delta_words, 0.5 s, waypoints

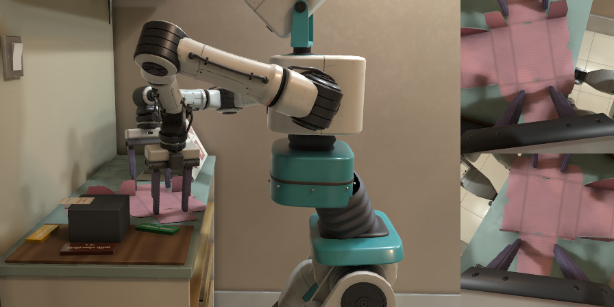R -228 391 1509, 7 98 -16, -93 0 -36, 88. L -149 396 1302, -6 99 16, 93 0 37, 63. Base. Camera 412, 0 19 98, 100 -1 0

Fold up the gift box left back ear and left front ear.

R left 1 down 16 tipaway 0 close 24 L right 11 up 10 near 27 tipnear 10 tipright 4 open 40 B500500500
